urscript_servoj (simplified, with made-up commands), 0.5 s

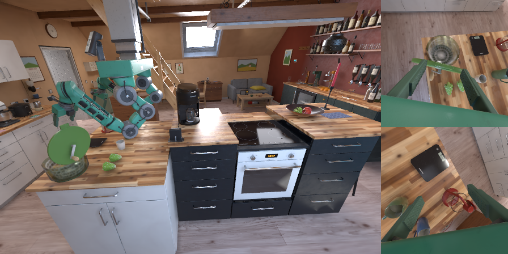R joints 2 -35 87 81 53 -138 158, 461 -250 357, 42 0 -91, 86 -30 40, 104. L joints 32 -41 78 109 109 -165 45, 356 317 426, 56 -23 -80, -39 -92 0, 78. Torso joints 555. Base. Camera -381 1175 753, 0 -91 -42, -100 3 -4
right: servoj([0.0395, -0.6089, 1.5116, 1.4121, 0.9306, -2.4050, 2.7608])
right: rq_move(0)
left: servoj([0.5547, -0.7097, 1.3661, 1.9049, 1.9091, -2.8811, 0.7824])
left: rq_move(64)
set_torso([0.555])
set_base([0.000, 0.000, 0.0000])

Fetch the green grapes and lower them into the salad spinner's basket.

left: servoj([0.2165, -0.7301, 1.4869, 1.8493, 1.5703, -2.7983, 1.0056])
set_base([0.000, 0.000, -0.0001])
